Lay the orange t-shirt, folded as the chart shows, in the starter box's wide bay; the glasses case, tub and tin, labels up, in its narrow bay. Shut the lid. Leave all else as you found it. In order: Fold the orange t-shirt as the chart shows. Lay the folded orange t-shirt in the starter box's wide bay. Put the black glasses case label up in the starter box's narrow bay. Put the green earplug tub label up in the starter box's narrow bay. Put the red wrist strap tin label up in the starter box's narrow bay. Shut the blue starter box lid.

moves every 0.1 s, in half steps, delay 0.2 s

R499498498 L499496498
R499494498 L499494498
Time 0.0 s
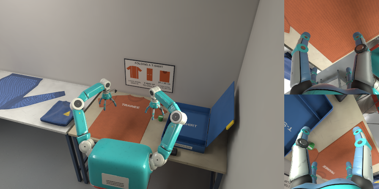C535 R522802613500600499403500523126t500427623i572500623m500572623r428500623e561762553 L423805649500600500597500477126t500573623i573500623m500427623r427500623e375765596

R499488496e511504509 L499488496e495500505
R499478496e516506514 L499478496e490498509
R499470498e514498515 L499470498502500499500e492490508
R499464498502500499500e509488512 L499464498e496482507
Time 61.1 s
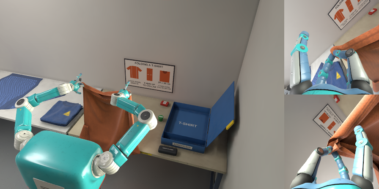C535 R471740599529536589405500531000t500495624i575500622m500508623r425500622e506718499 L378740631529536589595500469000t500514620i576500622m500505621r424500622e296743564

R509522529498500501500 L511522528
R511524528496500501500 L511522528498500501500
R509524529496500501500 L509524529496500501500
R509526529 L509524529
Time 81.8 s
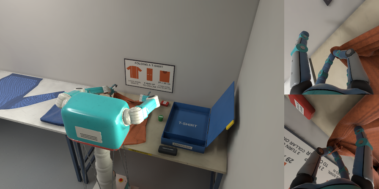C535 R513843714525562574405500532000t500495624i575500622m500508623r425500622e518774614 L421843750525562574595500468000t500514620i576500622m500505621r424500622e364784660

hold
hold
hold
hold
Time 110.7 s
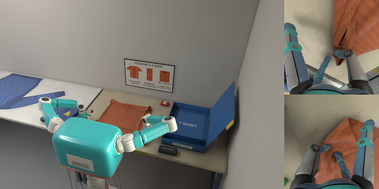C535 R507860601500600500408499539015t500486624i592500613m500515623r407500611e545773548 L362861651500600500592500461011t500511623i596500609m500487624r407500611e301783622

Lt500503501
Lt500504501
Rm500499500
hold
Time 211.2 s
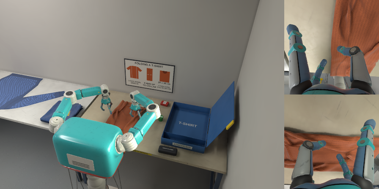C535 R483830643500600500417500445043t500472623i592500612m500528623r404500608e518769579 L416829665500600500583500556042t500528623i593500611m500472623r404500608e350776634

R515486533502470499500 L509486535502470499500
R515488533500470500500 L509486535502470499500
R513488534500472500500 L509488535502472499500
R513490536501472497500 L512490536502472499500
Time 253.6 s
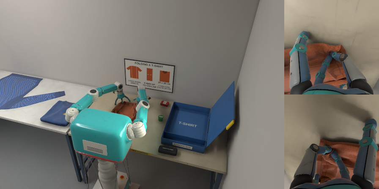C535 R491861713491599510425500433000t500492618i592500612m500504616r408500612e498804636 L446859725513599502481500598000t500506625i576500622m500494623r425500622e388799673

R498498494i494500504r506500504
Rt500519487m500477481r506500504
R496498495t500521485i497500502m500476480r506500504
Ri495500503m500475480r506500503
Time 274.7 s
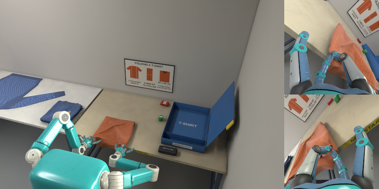C535 R462854570530532590490595470000t500492621i575500622m500502618r425500622e513835495 L393854594530532590510405530000t500507625i575500622m500498621r425500622e353771566

hold
R499494498 L499494498
R499490498 L499490498
R499482498 L501482498
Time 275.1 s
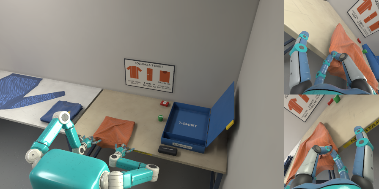C535 R462854570530532590490595470000t500492621i575500622m500502618r425500622e513835495 L393854594530532590510405530000t500507625i575500622m500498621r425500622e352771566

R500476500 L499476498498500501500e482486501
R500472500498500501500 L499472498e472484504
R499470498 L499472498498500501500e470484505
R501470498498500501500 L500470500498500501500e473484502
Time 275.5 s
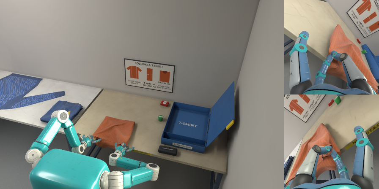C535 R462850571530533590489595469000t500492621i575500622m500502618r425500622e513833497 L393849594530533590510405531000t500507625i575500622m500498621r425500622e349767566

R502468499498500501500 L500468500498500501500e473482500
R500468500 L499468498498500501500e473482500
R500468500498500501500 L499468498498500501500e473484500
R499468498 L500470500498500501500e473486500
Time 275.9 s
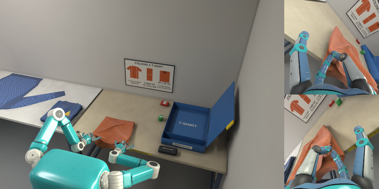C535 R462844571530534589489594468000t500492621i575500622m500502618r425500622e514830498 L393843594530534589511406533000t500507625i575500622m500498621r425500622e343763566

R499470498498500501500 L500472500e475488499
R500472500 L500472500498500501500e475488499
R500474500 L499474498e479488498
R499480498498500501500 L499480498e485492498
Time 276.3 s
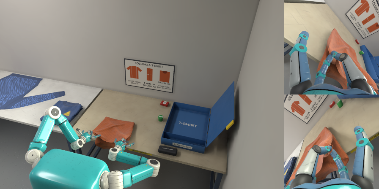C535 R462838571529536589489593466000t500492621i575500622m500502618r425500622e515826500 L393838594530536589511407534000t500507625i575500622m500498621r425500622e337760566

R499486498 L499486498
L500492500500500500500
hold
hold
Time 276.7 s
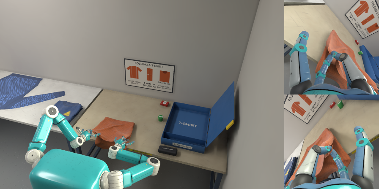C535 R462835571529537588488593465000t500492621i575500622m500502618r425500622e515825501 L393835594530536588511407534000t500507625i575500622m500498621r425500622e335759565

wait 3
R501494502 L501492502
R502488508 L502488506498500501500
R504482513498500501500 L504482513
R506478519 L506478519498500501500
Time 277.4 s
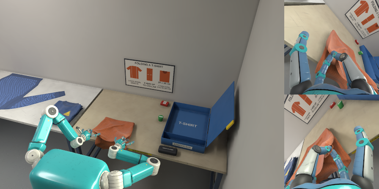C535 R462834572529536588488593465000t500492621i575500622m500502618r425500622e515824501 L393834595530536588512407535000t500507625i575500622m500498621r425500622e334758565

R508470527496500501500 L508472525496500501500
R507466531496500501500 L507466529496500501500
R507464531496500501500 L509464531496500501500e486472488
R507462531496500501500 L510462533496500501500e489470485
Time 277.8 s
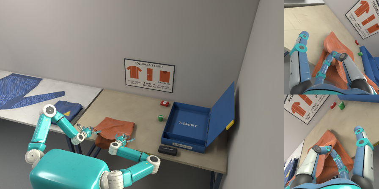C535 R463830576529538588488592464000t500492621i575500622m500502618r425500622e515821503 L394830599529538588512408536000t500507625i575500622m500498621r425500622e331756564

R509462531496500501500 L509462531496500501500
R507462531496500501500 L509464531494500502500
R508460533496500501500 L509462531
R509462531496500501500 L509460531496500501500
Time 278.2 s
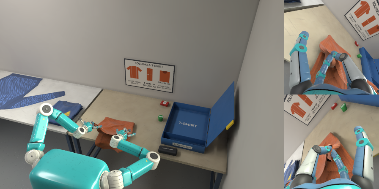C535 R466822584529542586487591460000t500492621i575500622m500502618r425500622e513814507 L397822607529542586513409540000t500507625i575500622m500498621r425500622e328749560

R511462528496500501500 L511460530496500501500e498480486
R509460531496500501500 L511460530496500501500e502480487
R512460532494500502500 L510462533494500502500e503484489
R512462534494500502500 L510462534494500502500
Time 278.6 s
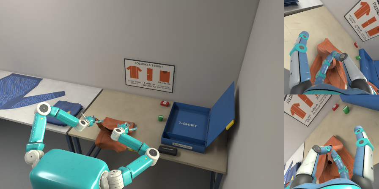C535 R468814591528545585486589457000t500492621i575500622m500502618r425500622e512808510 L399814615528545585514411543000t500507625i575500622m500497621r425500622e327745558

R511462536494500502500 L513462536494500502500
R511460536494500502500 L513460536494500502500
R512460534496500501500 L510460533494500502500
R511458528497500503500 L509460529494500502500e514488490
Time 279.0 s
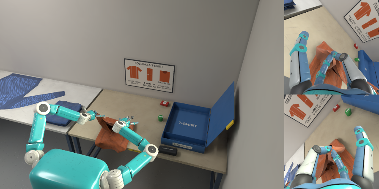C535 R470807600528549582485587453000t500492621i575500622m500502618r425500622e509802514 L402806623528549583516413547000t500507625i575500622m500497621r425500622e328743556

R508456520495500504500 L508456520494500502500e513486488
R504456513494500502500 L505454511496500501500e507486488
R501454504 L503454503498500501500
R499452498 L500454500
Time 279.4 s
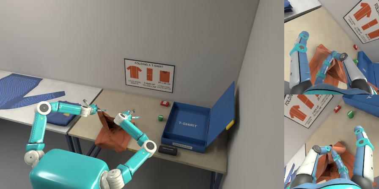C535 R473798606526553580483585449000t500492621i575500622m500502618r425500622e506796517 L404798629527553580517415551000t500507625i575500622m500497621r425500622e330740554

R501456498 L499456498
R499462498 L498462499500500500500
R499472498 L498472499
R499482498 L499482498
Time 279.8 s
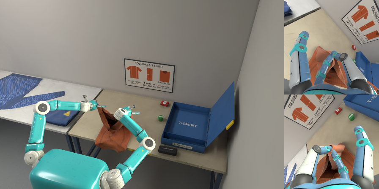C535 R473790606526554580483584449000t500492621i575500622m500502618r425500622e505792517 L404790629527554580517416551000t500507625i575500622m500497621r425500622e330738552

R499488498 L501488498
R499494498 L499494498
hold
hold
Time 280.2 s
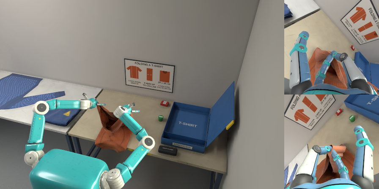C535 R473786606526554580483584449000t500492621i575500622m500502618r425500622e504789518 L404786629527554580517416551000t500507625i575500622m500497621r425500622e329737551

hold
hold
R499496496
hold
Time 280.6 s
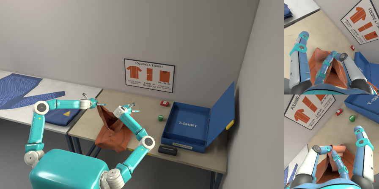C535 R473786606526554580483584449000t500492621i575500622m500502618r425500622e505789518 L404786629527554580517416551000t500507625i575500622m500497621r425500622e329737551

hold
hold
hold
hold
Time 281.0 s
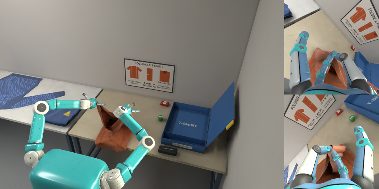C535 R473786606526554580483584449000t500492621i575500622m500502618r425500622e505789518 L404786629527554580517416551000t500507625i575500622m500497621r425500622e329737551

hold
hold
hold
hold
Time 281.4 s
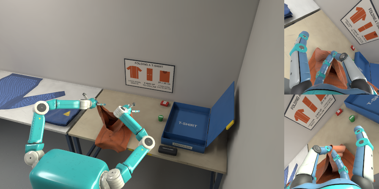C535 R473786606526554580483584449000t500492621i575500622m500502618r425500622e505789518 L404786629527554580517416551000t500507625i575500622m500497621r425500622e329737551

hold
hold
hold
hold
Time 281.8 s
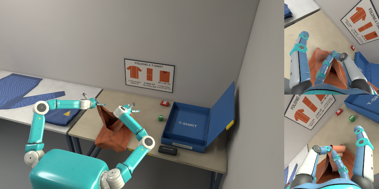C535 R473786606526554580483584449000t500492621i575500622m500502618r425500622e505789518 L404786629527554580517416551000t500507625i575500622m500497621r425500622e329737551

hold
hold
hold
E500488
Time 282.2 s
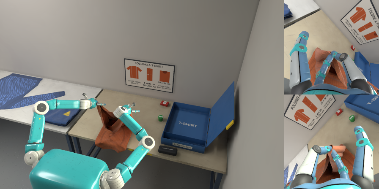C535 R473786606526554580483584449000t500492621i575500622m500502618r425500622e505789518 L404786629527554580517416551000t500507625i575500622m500497621r425500622e329737551

E500462
E500429
E500406
E500402
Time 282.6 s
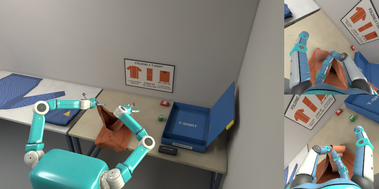C535 R473786606526554580483584449000t500492621i575500622m500502618r425500622e505789518 L404786629527554580517416551000t500507625i575500622m500497621r425500622e329737551

E500419
hold
hold
hold
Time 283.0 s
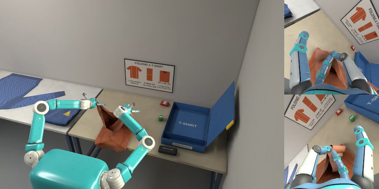C535 R473786606526554580483584449000t500492621i575500622m500502618r425500622e505789518 L404786629527554580517416551000t500507625i575500622m500497621r425500622e329737551

hold
hold
hold
hold
hold
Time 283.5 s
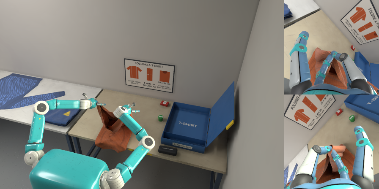C535 R473786606526554580483584449000t500492621i575500622m500502618r425500622e505789518 L404786629527554580517416551000t500507625i575500622m500497621r425500622e329737551

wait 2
R499498496
R500502494 L498500494
R499506490 L497506490
R495512485 L495512485502500499500
